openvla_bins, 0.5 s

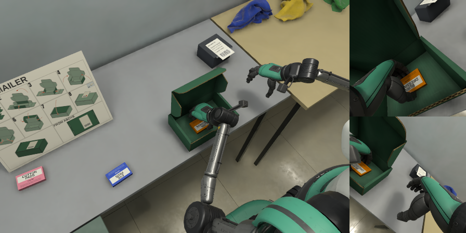R 330 -115 1078, -9 48 87, -68 -67 29, 78, tips 15 0 125, 21 93 125, 4 93 125, -12 94 122, -27 92 108. L 117 19 1117, -3 51 86, 55 73 -41, 51, tips 15 -11 125, 21 -77 125, 4 -77 126, -13 -77 122, -27 -90 109. Base. Camera 1777, 2 -52 -85

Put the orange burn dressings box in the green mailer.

128 128 128 128 128 128 208 128 128 128 128 128 128 128 128 128 128 128 128 128 128 128 128 128 127 128 128 128 168 128 135 128 128 121 128 128 120 128 128 119 128 128 123 126 128 128 128
